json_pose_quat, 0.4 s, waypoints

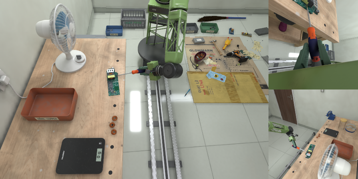R 975 11 36, -22 -81 -54, -49 -38 78, 28. Base. Camera 1686 168 898, -54 -15 -83, -28 96 1
{"arm": {"position": [0.975, 0.011, 0.036], "rotation": [0.480, 0.832, -0.279, 0.027], "gripper": 0.028}, "base": [0.000, 0.000, 0.000]}

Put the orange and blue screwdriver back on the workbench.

{"arm": {"position": [0.964, 0.024, 0.071], "rotation": [0.391, 0.842, -0.356, 0.109], "gripper": 0.000}}
